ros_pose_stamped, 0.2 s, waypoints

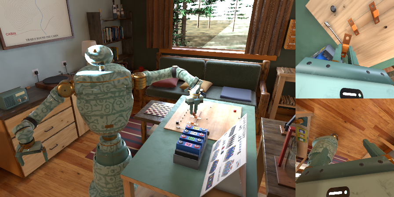R 373 -430 48, -9 0 -100, 0 -100 0, 110. L 284 570 149, 0 0 -100, -3 100 0, 19. Base. Camera 1363 -33 802, -88 23 -41, 26 96 -2
right_pose: {position: {x: 0.3733, y: -0.4298, z: 0.0485}, orientation: {x: 0.999, y: 0.000, z: -0.046, w: 0.002}}
right_gripper: {position: 0.1100}
left_pose: {position: {x: 0.2841, y: 0.5703, z: 0.1490}, orientation: {x: 0.015, y: -1.000, z: 0.001, w: 0.002}}
left_gripper: {position: 0.0192}
base: {forward: 0.0000, left: 0.0000, turn_left: 0.000}

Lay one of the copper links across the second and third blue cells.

right_pose: {position: {x: 0.3735, y: -0.4299, z: 0.0486}, orientation: {x: 0.999, y: 0.000, z: -0.045, w: 0.002}}
left_pose: {position: {x: 0.3301, y: 0.5331, z: 0.1671}, orientation: {x: -0.083, y: -0.997, z: 0.000, w: 0.000}}
left_gripper: {position: 0.0000}
